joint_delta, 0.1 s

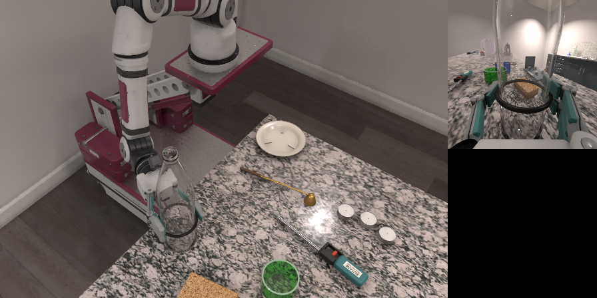R joints 79 57 7 104 124 73 9, 621 -571 999, 93 -37 -3, -37 -93 5, 80. Torso joints 441. Camera 986 -895 1752, -41 54 -74, 79 61 0

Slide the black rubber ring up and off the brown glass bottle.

R505500507499497497529490
